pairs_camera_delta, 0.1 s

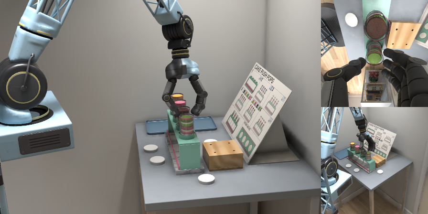R 87 9 1614, 11 99 7, 99 -11 8, 43, tips 0 -34 177, 30 30 178, 0 32 179, -30 31 178. Base. Camera 761, -4 -94 -33

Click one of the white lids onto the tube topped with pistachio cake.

position x=+0 y=+0 z=+0 grip=+4 thumb thumb_x=+0 thumb_y=-2 thumb_z=+0 index index_x=+0 index_y=+2 index_z=+0 middle middle_x=+0 middle_y=+1 middle_z=-1 ring ring_x=+0 ring_y=+2 ring_z=+0 | base forward=+0 left=+0 turn_left=+0.0
